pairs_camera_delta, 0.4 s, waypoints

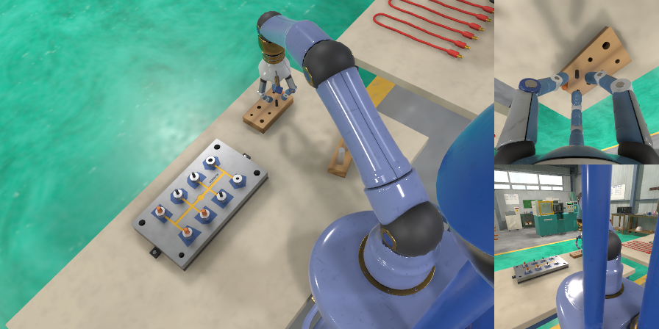R 86 -207 1359, 10 54 84, -91 -30 30, 30, tips 0 -23 147, 20 12 147, -20 12 147. Base. Camera 1965, -10 -54 -84

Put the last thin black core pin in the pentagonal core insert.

position x=+1 y=+5 z=+8 rotation rx=-0.8 ry=-0.4 rz=+0.5 grip=-11 thumb thumb_x=+0 thumb_y=+5 thumb_z=+0 index index_x=-5 index_y=-3 index_z=+0 middle middle_x=+5 middle_y=-3 middle_z=+0 | base forward=+0 left=+0 turn_left=+0.0
